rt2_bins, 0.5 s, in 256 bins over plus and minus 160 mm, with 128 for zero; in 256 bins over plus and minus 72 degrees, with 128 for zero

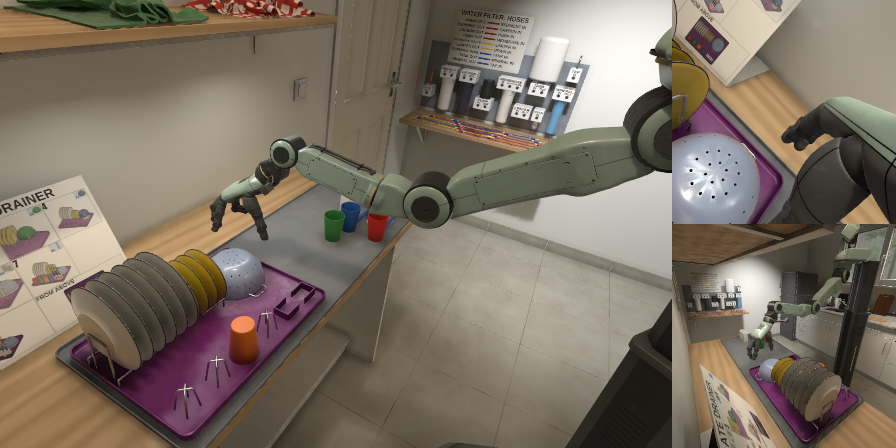R 662 545 129, -3 1 -100, 67 74 -1, 115, tips 19 -12 148, 31 123 150, 8 125 150, -14 49 79. Base. Camera -251 768 726, 75 -42 -52, -44 -90 9

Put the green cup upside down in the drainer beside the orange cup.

0 150 116 137 184 131 111 77 128 142 128 128 117 128 128 114 128 128 128 128 128 128 128
